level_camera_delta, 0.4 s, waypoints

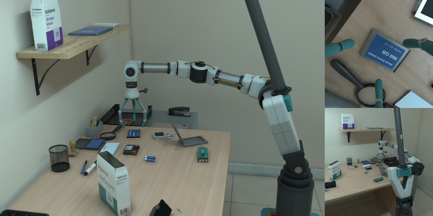R -173 769 1941, 0 100 0, 0 0 -100, 99, tips 0 -56 199, 48 28 200, -49 28 200. Base. Camera 825, -1 33 94, 100 3 0

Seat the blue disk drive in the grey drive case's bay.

R500531495500500500501t500500500i500500500m500500500 B500500500
